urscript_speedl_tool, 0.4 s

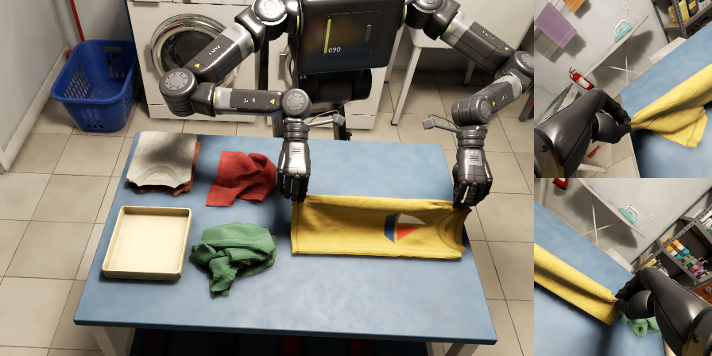R 94 917 805, -1 97 -23, -4 -23 -97, 0, tips 17 39 125, 22 52 126, 3 48 125, -12 47 121, -28 49 110. L 482 917 788, -1 97 -22, 5 22 97, 0, tips 15 -37 125, 21 -51 126, 5 -51 125, -13 -47 122, -28 -49 109. Base. Camera 1034, 1 73 69, 100 -2 0

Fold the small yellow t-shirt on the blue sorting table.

speedl(in_tool([-0.001, -0.074, 0.055, -0.10, 0.01, 0.00]), a=5) # right
rq_move(255) # right
set_thumb([0.000, 0.000, 0.000]) # right
set_index([0.000, 0.000, 0.000]) # right
set_middle([0.000, 0.000, 0.000]) # right
set_ring([0.000, 0.000, 0.000]) # right
set_little([0.000, 0.000, 0.000]) # right
speedl(in_tool([0.001, 0.075, 0.054, 0.10, 0.01, 0.00]), a=5) # left
rq_move(255) # left
set_thumb([0.000, 0.000, 0.000]) # left
set_index([0.000, 0.000, 0.000]) # left
set_middle([0.000, 0.000, 0.000]) # left
set_ring([0.000, 0.000, 0.000]) # left
set_little([0.000, 0.000, 0.000]) # left
set_base([0.000, 0.000, 0.000])
